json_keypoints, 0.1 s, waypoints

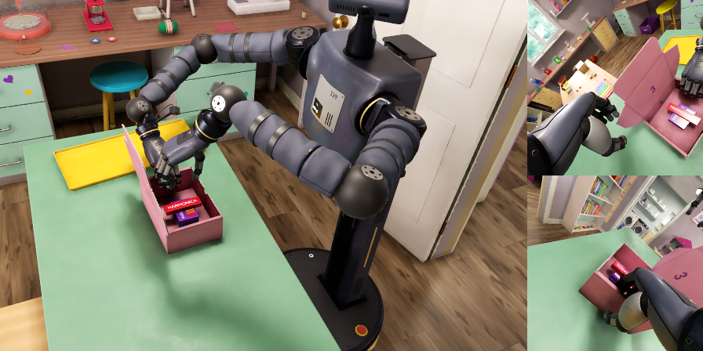R 515 -152 900, -4 18 -98, -20 96 18, 34, tips 15 22 124, 21 72 126, 4 71 125, -13 72 121, -28 74 109. L 550 109 1138, -5 0 -100, -95 32 5, 37, tips 15 -21 124, 21 -73 125, 4 -73 125, -13 -73 122, -28 -75 109. Base. Camera 780 917 1853, -36 -67 -64, -91 42 7
{"right": {"points": [519.2, -173.4, 1017.7, 520.2, -178.4, 894.8, 509.2, -126.3, 904.5], "thumb": [15.1, 22.2, 123.9], "index": [21.0, 71.6, 125.5], "middle": [3.8, 71.1, 125.2], "ring": [-12.9, 71.8, 121.5], "little": [-27.7, 74.5, 109.1]}, "left": {"points": [555.3, 108.8, 1258.3, 522.7, 117.5, 1139.8, 576.3, 99.6, 1137.2], "thumb": [15.3, -21.2, 124.4], "index": [20.9, -72.8, 125.2], "middle": [4.2, -72.8, 125.0], "ring": [-12.6, -73.0, 121.6], "little": [-27.6, -75.0, 109.5]}, "base": [0.0, 0.0, 0.000]}

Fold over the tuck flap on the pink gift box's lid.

{"right": {"points": [519.9, -175.3, 1002.9, 519.4, -173.6, 880.8, 509.7, -130.8, 889.7], "thumb": [15.1, 25.7, 123.9], "index": [21.0, 65.2, 125.6], "middle": [3.7, 66.7, 125.2], "ring": [-12.9, 67.3, 121.5], "little": [-27.8, 69.5, 109.0]}, "left": {"points": [592.4, 61.4, 1282.1, 555.6, 69.9, 1164.8, 610.2, 57.0, 1160.3], "thumb": [15.4, -21.0, 124.4], "index": [20.9, -72.2, 125.3], "middle": [4.4, -73.6, 125.0], "ring": [-12.6, -73.0, 121.7], "little": [-27.7, -75.0, 109.5]}}
